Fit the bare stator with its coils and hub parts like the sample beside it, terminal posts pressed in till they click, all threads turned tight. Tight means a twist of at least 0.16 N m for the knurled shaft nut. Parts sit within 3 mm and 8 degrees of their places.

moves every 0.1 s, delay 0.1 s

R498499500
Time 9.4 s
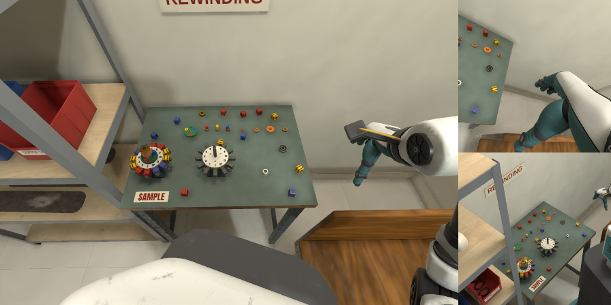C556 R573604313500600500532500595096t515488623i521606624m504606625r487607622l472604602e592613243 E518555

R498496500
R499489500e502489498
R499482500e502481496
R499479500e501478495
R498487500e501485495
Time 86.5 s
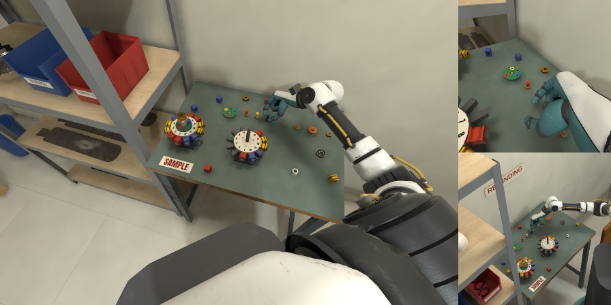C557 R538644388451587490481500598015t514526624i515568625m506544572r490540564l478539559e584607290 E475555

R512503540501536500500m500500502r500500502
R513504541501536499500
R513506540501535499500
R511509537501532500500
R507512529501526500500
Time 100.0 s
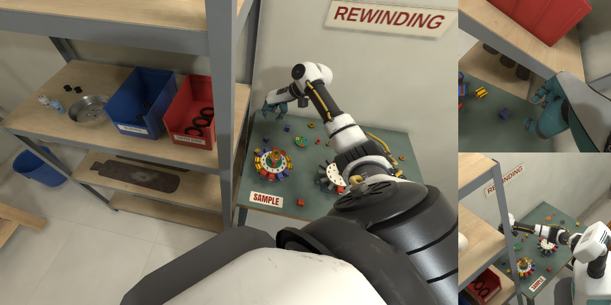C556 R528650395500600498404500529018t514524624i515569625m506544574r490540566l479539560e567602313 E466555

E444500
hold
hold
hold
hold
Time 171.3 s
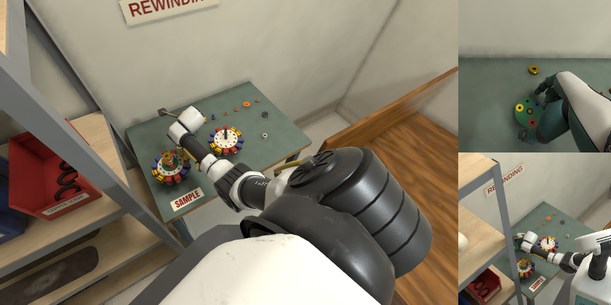C556 R449677399466594502506501600047t515504625i515589626m506544574r490540566l479539559e504620304 E455555

Rt500504500i500496500
R500500499t500503500i500496500m500500501l500500501
hold
Rt500503500i500495500
Rt500504500i500495500
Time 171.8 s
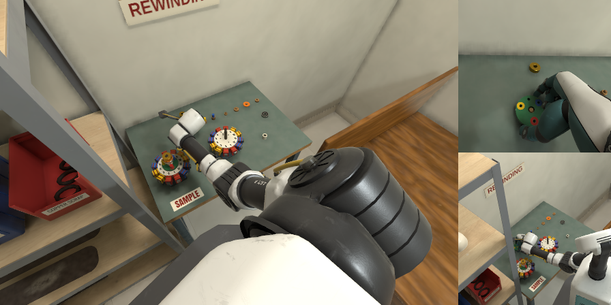C556 R449678399466594502506501600038t515510625i515582626m506544575r490540566l479539560e503620304 E455555

Rt500505500i501494500m500500499l500500499
Rt501516498i502484498m500500497r500500498l501500498
R500497498t502527495i503474494r500500497l501500497
R500495498t502529495i502473494m500500497
R500493498t502531494i502470493m500500497r500500497l501500497
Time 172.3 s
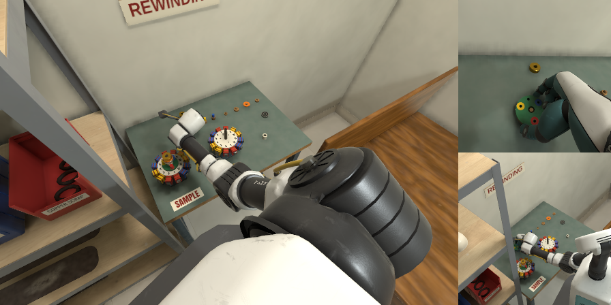C556 R449678399466594502506500600034t515512624i516579625m506544572r490540563l479539557e504620304 E455555

R500487499m500500497r500500497
R501479499i504471493m500500497l500500498
R504464497m500500497r500500497l500500498
R508452495
R514447492m500500497r500501497l500501498
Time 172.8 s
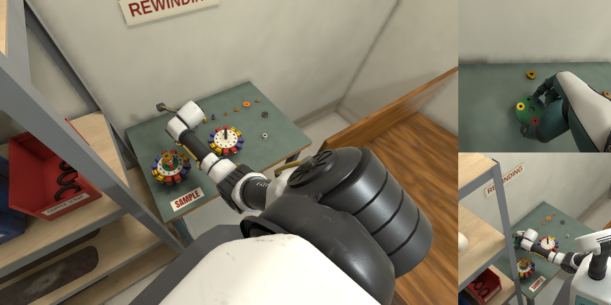C556 R451664398466594502507500600034t515512625i516579625m506544567r491540559l479539554e507622303 E455555

R520449488500500500500
R527453485m500500497l500501498
R533458483m500501498r499501498
R539465480
R543471478
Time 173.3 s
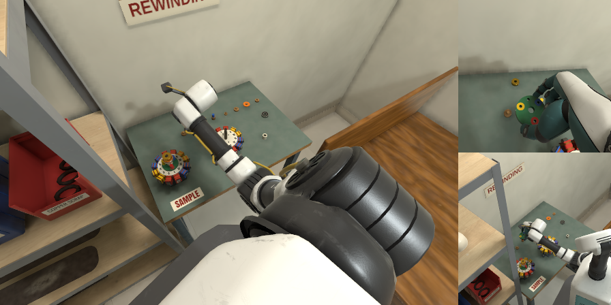C556 R466641391466594503507500600034t515512625i516579625m506545564r490541556l479541552e524625302 E455555

R545480476t503531494m500501499r500502499l500501499
R547487475
R547496475
R544503476500500500500
R534510480
